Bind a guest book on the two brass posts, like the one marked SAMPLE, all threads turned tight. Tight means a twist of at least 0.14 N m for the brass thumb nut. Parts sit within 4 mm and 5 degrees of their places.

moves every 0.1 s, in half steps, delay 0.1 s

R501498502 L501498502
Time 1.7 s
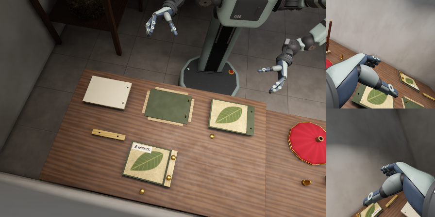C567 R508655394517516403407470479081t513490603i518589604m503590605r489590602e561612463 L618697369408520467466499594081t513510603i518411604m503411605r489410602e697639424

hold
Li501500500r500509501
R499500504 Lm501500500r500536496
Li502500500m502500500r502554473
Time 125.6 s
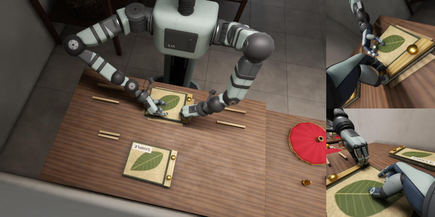C567 R511748356577563510514499401024t515513604i514563605m505537561r491534554e414689406 L539745349497600502598503482013t516473604i520447605m505448605r492466552e581636361

L501498502500534500500t497481492r500500498
L503498501500528500500t498478491i497513495m499513494r500500498
L503498501500516500500t498475489i497514495m499514494r500500498
Lt498472487i497516494m500515493r500499498
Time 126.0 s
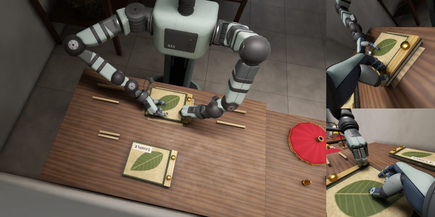C567 R511748356577563510514499401024t515513604i514563605m505537561r491534554e414689406 L539745349497600503593504463013t515473604i520447605m504448605r492466550e579637360

hold
hold
L503498501500490500500t498478491i498512496m499512495
L503498501500482500500t499492498i499504499m499504499
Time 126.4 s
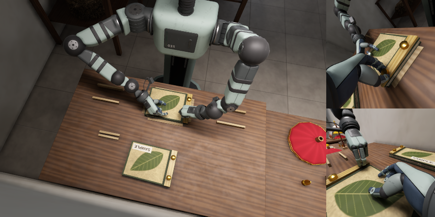C567 R511748356577563510514499401024t515513604i514563605m505537561r491534554e414689406 L539745348497600502593504463013t515474604i520448605m507448605r492465548e579637360

L504498501500478500500t501500500i500499500m499500500
L503498501500476500500t501500500i500499500m499500500
L503496501500476500500t501500500i500499500m499500500
L501494504498478501500t501500499i499499499m500500499
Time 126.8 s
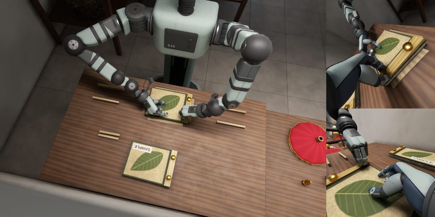C567 R511748356577563510514499401024t515513604i514563605m505537561r491534554e414689406 L539745349497600502598504479017t514476604i520445606m506446606r492465548e581636361

L501496504498486501500t501502499i499497499m500498499
Lt500506500i499493500m500493499r500501502
Lt499509500i500493500m500491499r500501505
Lt498506501i500496501m500494500
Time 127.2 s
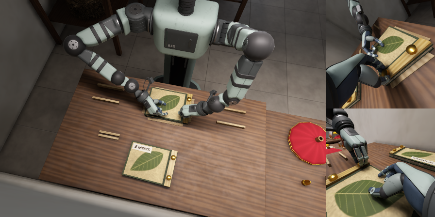C567 R511748356577563510514499401024t515513604i514563605m505537561r491534554e414689406 L539744349496600501599504488025t515479604i519441605m506442605r492466549e582635362

Lt498498500i501502500m500503500r500500506
Lt498494500i500504500m500504500
L501500502502500499500t499494500i500506500m500505500
Lt500496500i500505500m500505500
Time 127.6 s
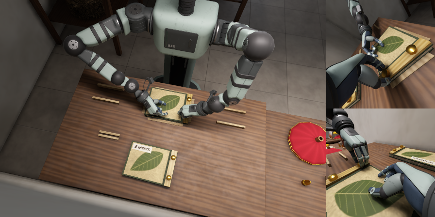C567 R511748356577563510514499401024t515513604i514563605m505537561r491534554e414689406 L539744349497600501599504488025t513479604i520441605m506441605r492466555e582635362

Lt500496500i500505500
Li500505500m500505500
Lt500499500i500505500m500505500
Lt500496499i500503499m499502499
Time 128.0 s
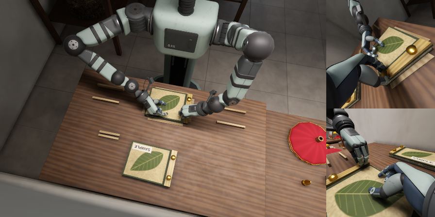C567 R511748356577563510514499401024t515513604i514563605m505537561r491534554e414689406 L539744349497600502599503488018t513477605i520447606m506446606r492466556e582635362

L503500501500502500500t502483494i499508497m499507496r500500498
L503500501500510500500t503471488i498513495m499512494
L502500499500520500500t504469485i497515494m499515493r500500497
L502500499500528500500t503473488m500514494
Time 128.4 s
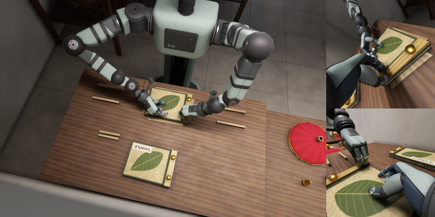C567 R511748356577563510514499401024t515513604i514563605m505537561r491534554e414689406 L539744349497600502598503480013t514474604i520448605m505447605r492466554e581635361

L500500500498534501500t501480492i498511496m500511496r500500498
L500500500498536501500t500477490i499513495m500512495r500500498
L502498499500536500500t498478491m500511495r500500498
L503500501502536499500t497479492i498512496m500509496r500500498
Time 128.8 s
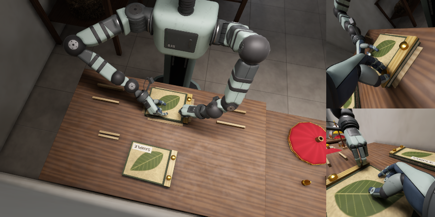C567 R511748356577563510514499401024t515513604i514563605m505537561r491534554e414689406 L539744349497600502589503455013t516474604i520448605m504448605r492466551e578637360

L503500501500536500500t497476490i497513495m500510495r500500498
L503500501500532500500t497473488i497515494m500512494r500500498
L503500501500524500500t497471486i497517493m500513493r500500498
L501500502500514500500r500499498
